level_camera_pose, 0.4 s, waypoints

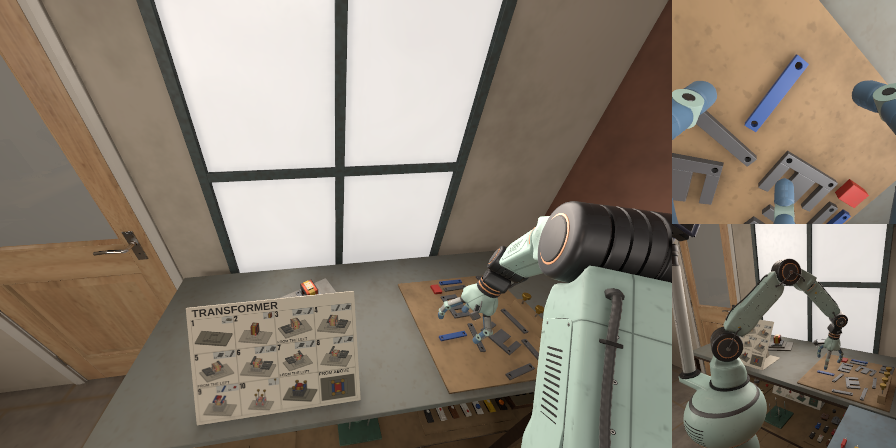R 401 646 441, -20 98 1, -33 -8 94, 109, tips 0 -62 147, 54 31 147, -54 32 147. Base. Camera 734, 0 53 84, 100 0 0
R600662360480598501467492594109t500500500i500500500m500500500 B500500500

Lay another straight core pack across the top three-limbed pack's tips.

R608663358479598501456490589108i499500500
